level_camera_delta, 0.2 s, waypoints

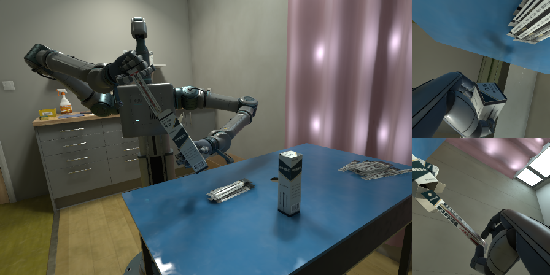R -172 -26 582, 26 14 -96, 92 -34 19, 0, tips 17 32 105, 18 61 105, 7 32 73, -8 29 66, -17 31 58. L -53 211 649, -3 -37 -93, 87 -47 16, 38, tips 16 -18 123, 21 -71 123, 4 -70 123, -12 -70 120, -28 -68 108. Camera 357, -1 23 97, 100 6 0

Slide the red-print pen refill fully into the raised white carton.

R501499501499500499500t499502498i501495497m500500501r500500499l501500501 L500500500500500500485t500491498i500503499m500503499r500502499l500500500
